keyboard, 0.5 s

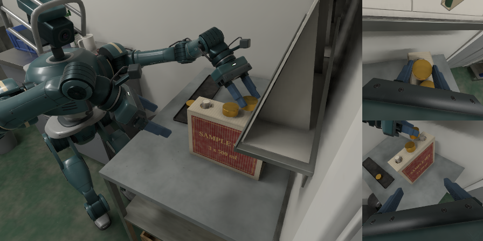R -81 368 470, 66 71 25, 36 -1 -93, 105. L 173 391 570, 48 64 -61, -78 0 -62, 48. Base. Camera 656, -4 63 78, 100 6 0

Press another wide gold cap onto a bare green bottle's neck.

L> d18 f13 s23 x10
